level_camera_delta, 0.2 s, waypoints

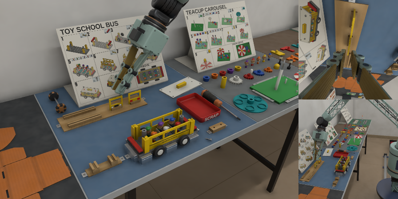R -100 483 843, -49 82 -30, 53 0 -85, 16. Base. Camera 579, 1 54 84, 100 -2 0

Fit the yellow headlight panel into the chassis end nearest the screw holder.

R500518500501500500500 B500500500
